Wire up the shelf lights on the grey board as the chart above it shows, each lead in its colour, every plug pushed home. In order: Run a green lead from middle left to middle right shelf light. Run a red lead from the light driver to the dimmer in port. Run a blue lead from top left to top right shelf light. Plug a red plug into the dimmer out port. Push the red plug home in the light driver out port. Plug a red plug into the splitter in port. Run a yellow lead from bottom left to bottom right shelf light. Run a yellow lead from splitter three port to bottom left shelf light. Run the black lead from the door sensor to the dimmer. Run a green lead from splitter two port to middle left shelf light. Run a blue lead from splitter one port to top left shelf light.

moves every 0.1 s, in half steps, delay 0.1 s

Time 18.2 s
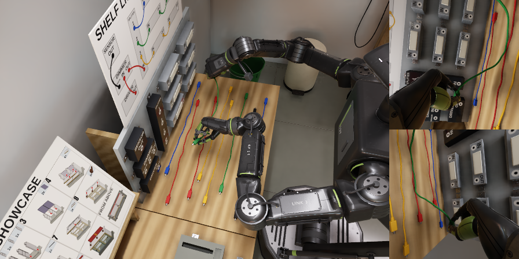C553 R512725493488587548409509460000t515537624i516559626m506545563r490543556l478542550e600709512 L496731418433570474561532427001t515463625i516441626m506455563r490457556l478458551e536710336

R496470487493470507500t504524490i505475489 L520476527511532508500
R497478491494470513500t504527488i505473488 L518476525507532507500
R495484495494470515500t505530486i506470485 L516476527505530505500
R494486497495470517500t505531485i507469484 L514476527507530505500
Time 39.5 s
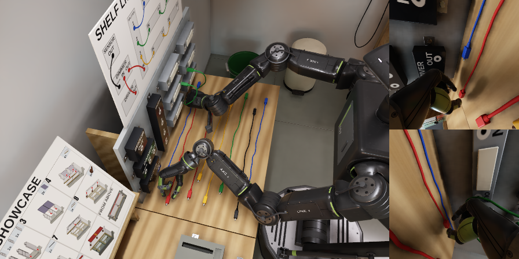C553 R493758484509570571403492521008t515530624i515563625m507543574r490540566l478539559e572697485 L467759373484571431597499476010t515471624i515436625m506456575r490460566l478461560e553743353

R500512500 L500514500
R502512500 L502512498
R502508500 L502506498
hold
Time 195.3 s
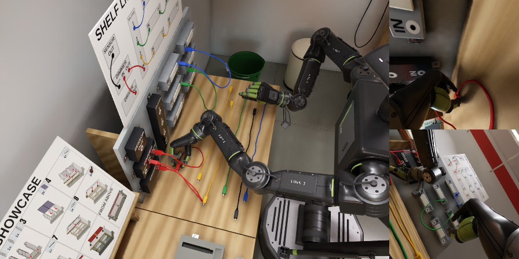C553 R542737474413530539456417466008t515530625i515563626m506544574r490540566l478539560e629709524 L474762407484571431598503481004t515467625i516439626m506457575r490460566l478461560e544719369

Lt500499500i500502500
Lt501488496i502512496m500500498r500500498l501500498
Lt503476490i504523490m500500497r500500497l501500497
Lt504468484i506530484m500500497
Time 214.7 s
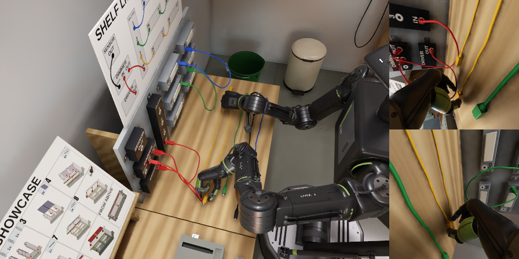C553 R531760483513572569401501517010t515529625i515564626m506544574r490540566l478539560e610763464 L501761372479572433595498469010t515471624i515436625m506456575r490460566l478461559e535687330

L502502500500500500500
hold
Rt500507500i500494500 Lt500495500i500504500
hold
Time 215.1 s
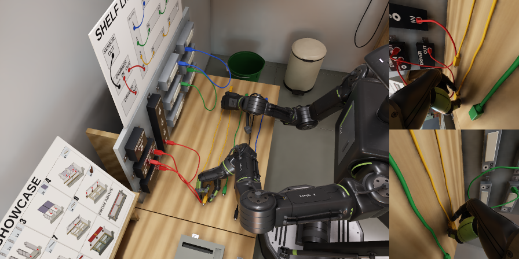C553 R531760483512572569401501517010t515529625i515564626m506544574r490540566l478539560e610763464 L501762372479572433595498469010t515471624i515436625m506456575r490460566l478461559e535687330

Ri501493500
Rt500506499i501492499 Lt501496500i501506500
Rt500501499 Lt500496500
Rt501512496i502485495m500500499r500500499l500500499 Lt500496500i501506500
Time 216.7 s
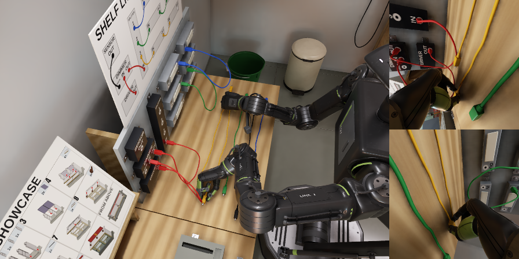C553 R531760483513572569401501517000t515537624i516558626m506544565r490541557l479539552e610763464 L501761372479572433595498469000t515463624i516442626m506456566r490459558l479460553e535687330

R524464492502500500500t505528487i506471486 L527462498499502504500t504473488i506530486m500500497r500499498l500499498
R536450492499496504500t504521492i504479491r500501499l500501499 L545450497499504508500t502481493i504522491e505466497
R552446494495490505500t503515495i503484494r500501499l500501499 L561442496500506510500t502487496i503516494m500499497r500499498e505464493
R559448499491484507500t503517494i501483493 L571440499503510509500t502483494i503520492r499499499l500499499e507470493
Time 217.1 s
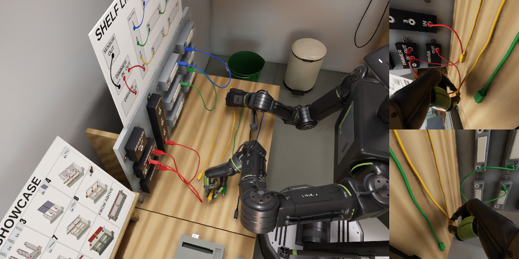C553 R538751481509573568401499514000t514538624i524557626m507545563r490542556l478541551e611764465 L510751371473570434594503465000t515464624i517442626m506456563r490458556l478459551e536681328

R547456508486480510500t505516494i495482492r500502499l500501499 L561444514505514505500t502479492i503523490m500499499
R530466515482478511500t507520492i500479491e520498538 L544448527508518499500t503475490i505525489
R513470522480476511500t507523491i503476490e520490552 L530448541511522496500t504472488i506528487r500499500
R504474527478474511500t506527488i503473487e518492539 L522450550511526492500t503480492i502521491
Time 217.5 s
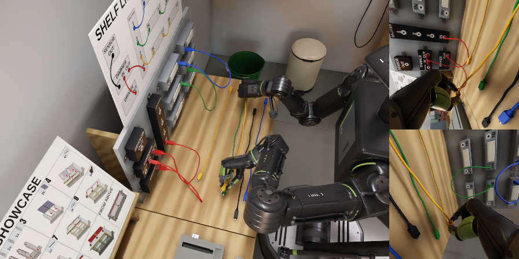C553 R545743484491581559400492497000t515537624i518558626m507545563r490543555l478542550e616763473 L520740377464574443588507453000t514464624i516442626m506455562r490457556l478458551e538674326

R501478529478472513500t505529486i503471485 L518450553511528492500t503485495i502516494
R502478527477472515500t505532485i507469484 L518450552511528492500
R502478527478474513500 L518450552513526492500i503516494
R500478528480474513500t504532485 L516450551513526492500t503485495
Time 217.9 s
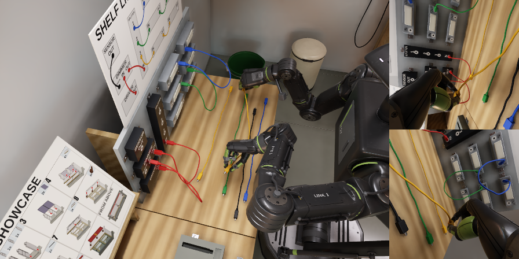C553 R544739490473587541404480479000t517537624i516558626m507545562r490543555l478542550e620763477 L523729390458581459577507436001t514464624i516442626m506455562r490457556l478458551e540669324

R500478528480472513500 L516452551513528492500
R500478526478472513500 L516452551513528492500t503483494i502517493e509482483
R498480522477474515500 L514456549513526492500i502517493e508486489
R497486518479474517500 L512462549515526494500t504480492i504520491e505494493
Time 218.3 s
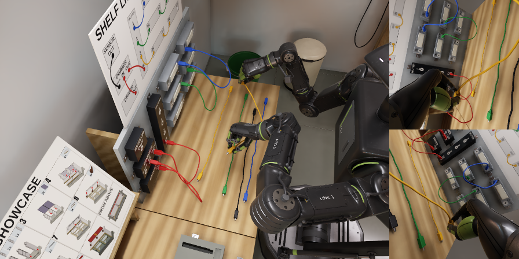C553 R543735495458589519413466464000t518537624i516558626m507545562r490543555l478542550e620761481 L526719403457587477562510422001t515464624i516442626m506455562r490457556l478458551e542665322

R495494507483476520500 L507474546516526501500t504477491i505523490
R492502497486476522500t502531485i506468484 L504488541517526505500t503484495i502516494
R490510486488478524500t501525490i505475489 L500500538519526509500t503482493i500519492
R489514482488480526500t500520493i504480492 L496504538518526511500t504479492i504522491
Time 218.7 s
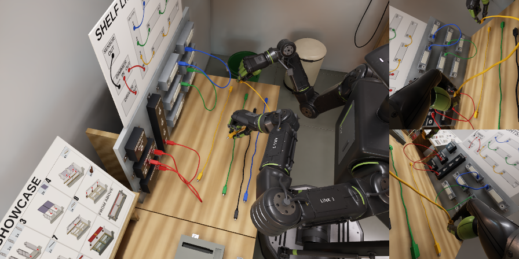C553 R540735494442582499428448454000t517537624i516559626m507545562r490543555l478542550e622763478 L526716414451587497545522414001t515464624i516442626m506455562r490457556l478458551e541669320

R487516482487478528500t500515495i503484494 L496506540518524511500t504475490i505524489
R487516482488478526500e517512482 L498506540520524511500t504472488i505527487
R486516484488478526500t502517494i501482493e523508496 L498506540520524511500t505470486i506530485
R486516484488478526500t502516494i501484494e522504500 L496506538518524511500t505469485i507531484
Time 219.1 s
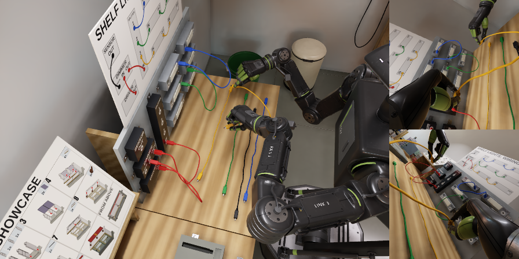C553 R536738490429567481448431450000t515537625i517559626m507545562r490543555l478542550e625766474 L525717424445581519526538411000t515464624i516442626m506455562r490457556l478458551e539677319

R487516482486480526500e507504493 L496508538518526511500
R485516481488480526500t503516494e497502493 L496508538520526511500
R478514484488480526500e492498501 L492506537520522511500
R471510489490484525500e477494502 L486506536520518511500
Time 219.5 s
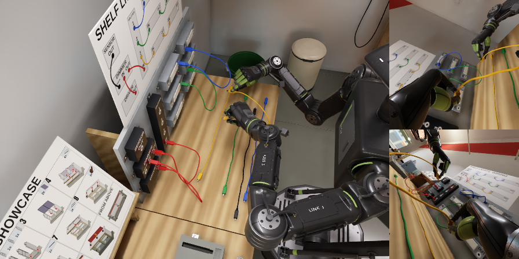C553 R532741486421549463472417451001t516536625i516559626m507545562r490543555l478542550e625766473 L523719433443572540506552415000t515463624i516442626m506455562r490457556l478458551e538688318

R454508499495490517500 L475510530521512509500
R436502506498494512500 L464510525523506508500
R423496512501500508500t502518493i503483493 L454510521525500508500
R500498500500500500500t503521492i504479492 L500498500500500500500
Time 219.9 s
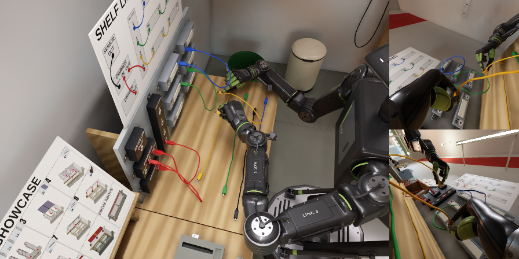C553 R523742486419540457482414452001t516536625i516559626m507545562r490543555l478542550e618763474 L517721439442562553498564423000t515463624i516442626m506455562r490457556l478458550e538699319

hold
R502498500t502520492
Ri500479491
hold
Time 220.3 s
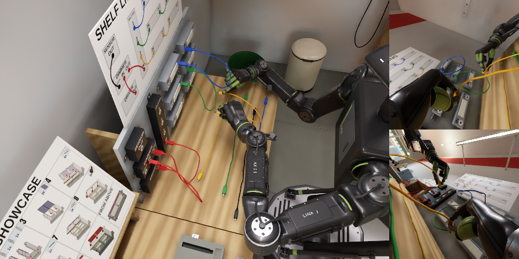C553 R523742486419540457482414452000t514537624i519558626m507545562r490543555l478542550e617763474 L518720438442564551499562421000t515463624i516442626m506455562r490457556l478458550e538699319

Rt505519493i500480491 L502498498i506531484
Rt506516494i503485494 Lt504475489i505526488
Re519498519 Lt503483494i503518493m500500499r500499499
R502498500t503516494e543494547 Lt502486495i502516494
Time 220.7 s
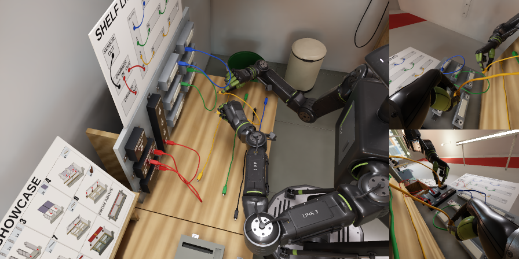C553 R523742486419540457483414452001t517536624i516558626m507545562r490543555l478542550e617763474 L518720438442564551499562421000t515463624i516442626m506455562r490457556l478458550e538699319

Re553486563
Re550478565 Lm500500501
R502496498e544472564
Re539466563
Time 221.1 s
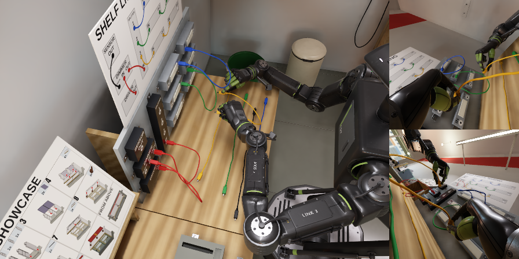C553 R523742486419541457482414452001t518536624i516559626m507545562r490543555l478542550e630758490 L518720439442564551499562421001t515464624i516442626m507455562r490456555l478458550e538699319

Rt500516495e533462560
Re528458555
R502496498502500502500e520456552
Re517456547
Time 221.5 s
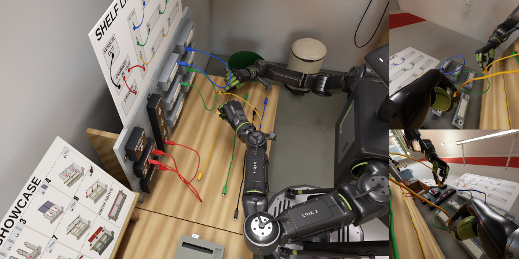C553 R523742486419541457482414452001t517536625i516559626m507545562r490543555l478542550e635752500 L518720439442564551499562421001t515464624i516442626m507455562r490456555l478458550e538699319

R500496498e511454544
R500496498e508452540
Re505456533
hold
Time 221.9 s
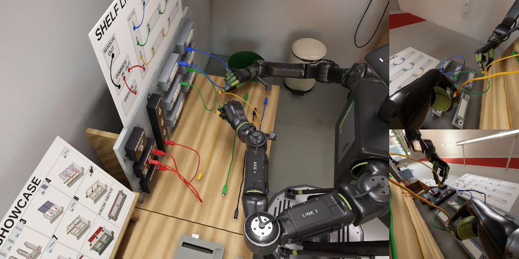C553 R523742486419540457482414452001t517536625i516559626m507545562r490543555l478542550e638739512 L518720439442564551499562421001t515464624i516442626m507455562r490456555l478458550e538699319

hold
hold
R490496500 L494498501502500500500
R473496504500502502500e470516485 L481498505506500503500
R450496506501502504500e446528473 L464498510510498504500
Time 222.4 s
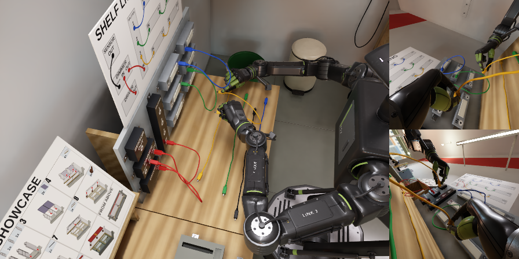C553 R521742486419540457483414452001t517536625i516559626m507545562r490543555l478542550e635740511 L516720439442563552499562422001t515464624i516442626m507455562r490456555l478458550e538700319

R434496510501502504500e425528464 L451496514514498504500
R425494512501502506500t500518493i502482493e413520460 L447496516515500505500
R429494511501504506500e414510458 L451496514514500504500t502483494i503517493r500501501
R446494506t501521492i504479492e433504465 L464496510512498504500t503480493i504520492
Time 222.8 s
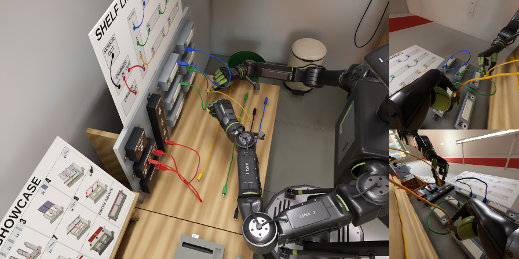C553 R508742489417537459485413452001t517536625i516559626m507545562r490543555l478542550e622744505 L507720442440557556497569427001t515464624i516442626m507455563r490456555l478458550e538707322

R467494503500502502500t502524490i505476490e455500477 L479494507508498503500t502482494i503519493
R488496502t501522491i504477490e476500488 L491498503504500503500t502483494i502517493
R498496500t501516495i502483494 L498496500502500502500t502485495i500516494
Lt503485495
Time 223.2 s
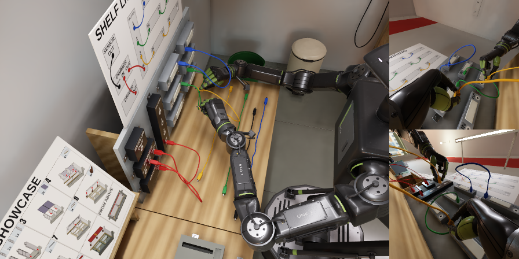C553 R499741490416535460487413452000t515537624i517559626m507545562r490543555l478542550e611745499 L501720445439553559496572431001t515464624i516442626m507455563r490457556l478458550e539712324

hold
hold
hold
L503498496
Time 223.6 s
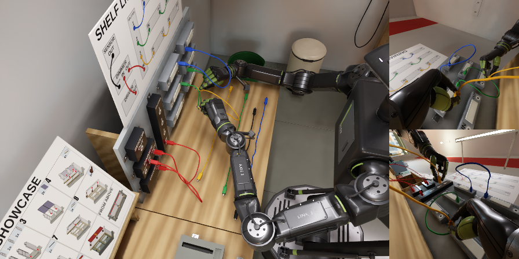C553 R499741490416535460486413452001t514536625i516559626m507545562r490543555l478542550e611745499 L501720444438552559496573431001t515464624i516442626m507455563r490457556l478458550e539712324

hold
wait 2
R498496500
R492496501502498502500
R486494500501496504500
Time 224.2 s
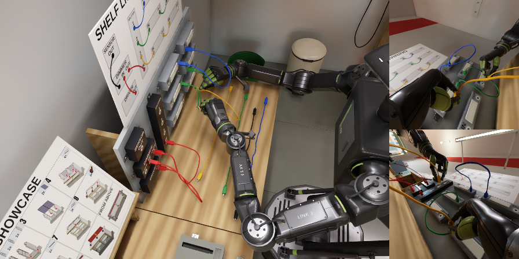C553 R498741490416535459487413452001t514536625i516559626m507545562r490543555l478542550e610744498 L501720444438552559496573431001t515464624i516442626m507455563r490457556l478458550e539712324

R484494501501496504500
R484494501
R486494502502498502500
R490494500
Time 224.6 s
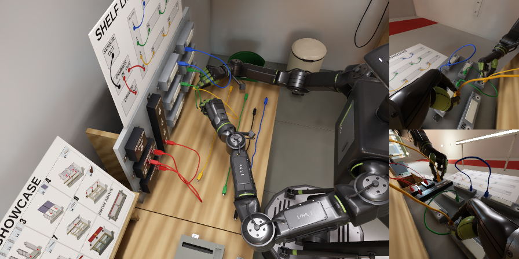C553 R494740491416533458490413451001t514536625i516559626m507545562r490543555l478542550e603741497 L501720444438552559496573431001t515464624i516442626m507455563r490457556l478458550e539712324

R492496499
R494498499
R496498501500500502500
R496498501501498504500
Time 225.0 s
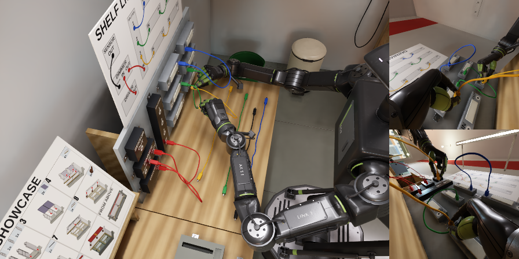C553 R493740491416533458491413451001t514536625i516559626m507545562r490543555l478542550e601740496 L501720444438552559496573431001t515464624i516442626m507455563r490457556l478458550e539712324

R496498501
R496496501502498502500t502519493i503481493
R496496499501498504500t502522491i504478491
Rt503525490i505475489 L500498498
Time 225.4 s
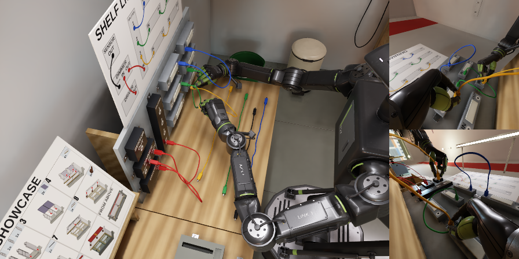C553 R492740492416531456495414450000t515536625i516558626m507545562r490543555l478542550e597737495 L501720444438552559496573431001t515464624i516442626m507455563r490457556l478458550e539712324

R496496499t503528488i506472487
Rt503530486i505469485
R498496498t503533484i507467483
hold
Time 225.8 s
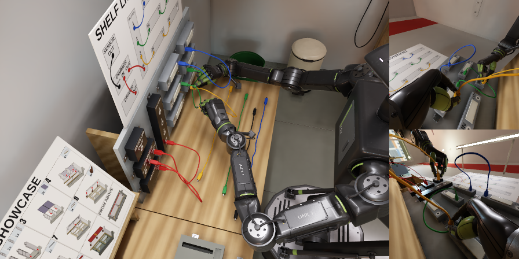C553 R492740492415530456495414450000t516537625i516558626m507545562r490543555l478542550e597737495 L501720444438552559496573431001t515464624i516442626m507455563r490457556l478458550e539712324

hold
hold
hold
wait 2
R496498499502498502500
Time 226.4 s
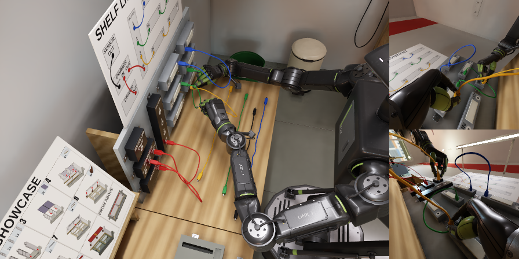C553 R492740492416530456495414450000t516537625i516558626m507545562r490543555l478542550e597737495 L501720444438552559496573431001t515464624i516442626m507455563r490457556l478458550e539712324

R494498499501498506500
R492498499501498506500
R490496498501498504500
R488496498
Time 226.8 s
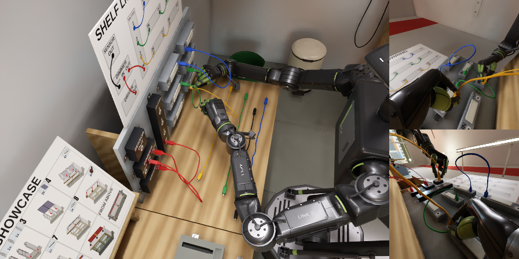C553 R491740492416527454500414449000t517537625i516558626m507545562r490543555l478542550e592733494 L501720444438552559496573431001t515464624i516442626m507455563r490457556l478458550e539712324

R488496500
R486496500
R484498499
hold
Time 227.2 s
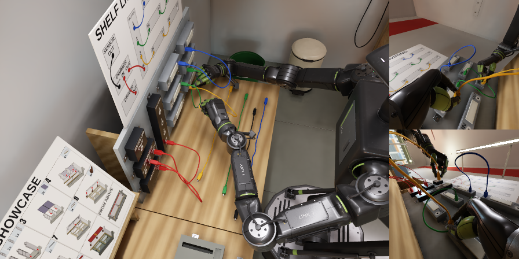C553 R490740493416527454500414449000t518537624i516558626m507545562r490543555l478542550e590730494 L501719444438552559496573431001t515464624i516442626m507455563r490457556l478458550e539712324

hold
R492498501502502500500 Lt501484494
hold
hold
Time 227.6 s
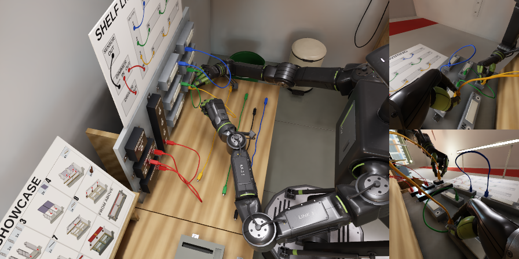C553 R490740493416527453501414448000t519538624i516559626m507545562r490543555l478542550e587726493 L501719444438552559496573431001t515464624i516442626m507455563r490457556l478458550e539712324

hold
hold
hold
hold
R496498499
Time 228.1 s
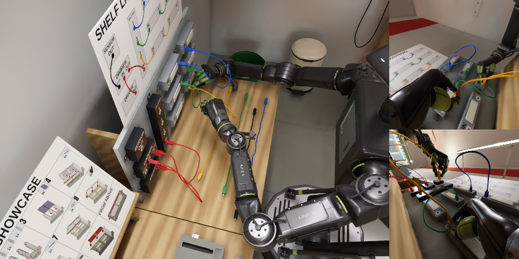C553 R490740493416527453501414448000t519538624i516559626m507545562r490543555l478542550e587726493 L501719444438552559496573431001t515464624i516442626m507455563r490457556l478458550e539712324

R501498496
R505498495
R507498495
R507498495t500522490i504476489m500500502r500499502l500499501
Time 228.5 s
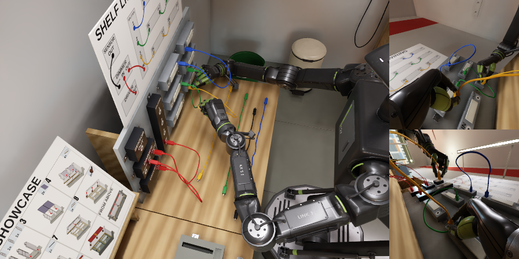C553 R490740492415527454500414448000t517537624i516559626m507545562r490543555l478542550e592732494 L500720444438553559496572431001t515464624i516442626m507455563r490457556l478458550e539712324

Rt499504497i502494496m500499507r500498507l501498505
Rt498490500i499507499m500500507l501497506
Rt498489500i498510499m500499509r500498508l501499507
Rt498488500i497510500m500498505
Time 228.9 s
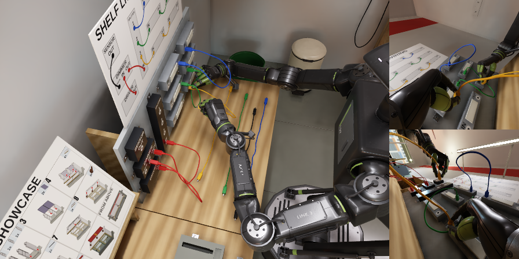C553 R490741492415527454500414449005t516533624i516561625m507544569r490541562l479539555e592733494 L500720444438552559496573431001t515464624i516442626m507455563r490457556l478458550e539712324

Rt499494500i498505500m500499505
Rt500499500i499501500l500500502
Ri500499500
R508494499
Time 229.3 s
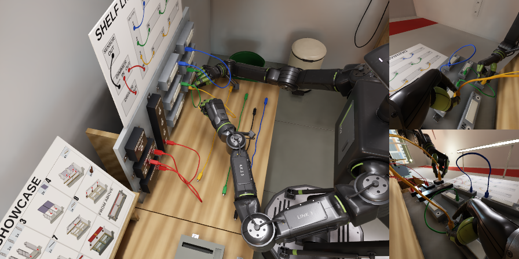C553 R491741492415527454500414449015t515525624i515569625m507543574r490540566l479539560e592733494 L501720444438552559496573431001t515464624i516442626m507455563r490457556l478458550e539712324

R518492503
R533488507 L502498498
R543484511502500498500t500504500i500496500 L502502502
R552486516507502493500 L500512512502502498500
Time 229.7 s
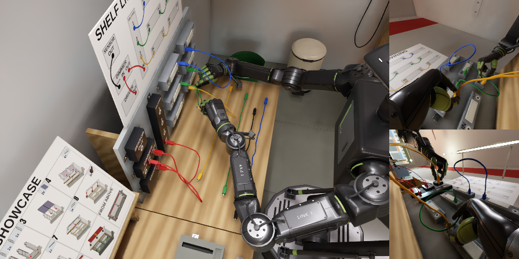C553 R497739494416528455499415448014t515526624i515568625m507543575r490540566l479539560e601738497 L501720445438552559496573431001t515464624i516442626m507455563r490457556l478458550e539713324

R557488521510506487500t500504500i500496500e578514543 L497524522506502499500
R559488526515508480500t501505499i501495499m500500499l500500499 L493536533510504500500
R553486525520508475500t502516495i503484495m500500497r500500498l500500498 L487546544512508500500
R539478520520510475500t501504499i501495499m500500499r499500500l500500499 L480552551518512501500t503483494i503517493
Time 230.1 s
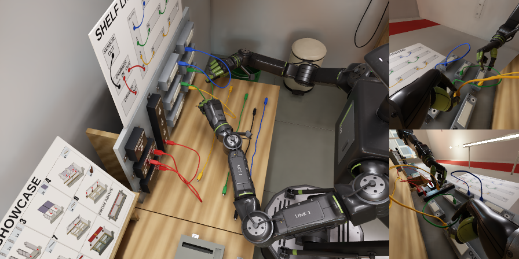C553 R509737500419545464484423439002t516534623i516560624m507543574r490540565l478539559e619738508 L499728453441549564494577436001t515464624i516442626m507455563r490457556l478458550e542726332

R526470514520512475500t501512496i502488496m500500498r500500498l501500498 L473556554522514502500t504480493i504520492
R519468509518512479500t499497501i499503501m499500501r500500501l501500501 L470556550520512501500t504477491i505523490
R513472508515510484500t500508498i501493498m500500498r500501498l500500499 L473546544518510503500t504474489i505526488
R508482503508504489500t501511496i502490496m500500497r500500497l500500497 L482526534512506502500t504471487i504529486
